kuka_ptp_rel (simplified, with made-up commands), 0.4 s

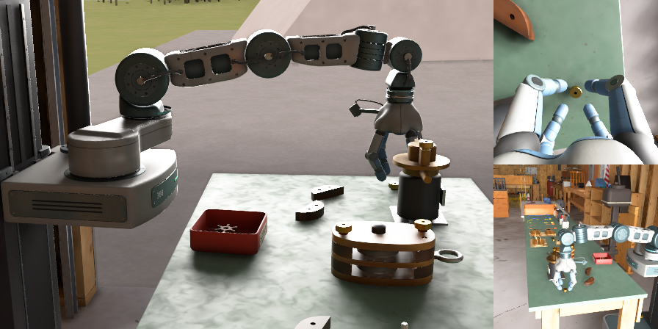R joints -78 66 72 26 -1 82 -21, 633 271 40, -1 0 -100, 84 55 0, 50, tips 0 -34 157, 35 0 158, 0 35 158, -34 0 157. Torso joints 568. Base. Camera 549 -1211 449, -16 95 -26, 99 17 0

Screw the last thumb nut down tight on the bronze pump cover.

PTP_REL {A1 -0.17, A2 0.19, A3 1.66, A4 0.58, A5 0.11, A6 -2.25, A7 -0.13}
GRIP(50.5)
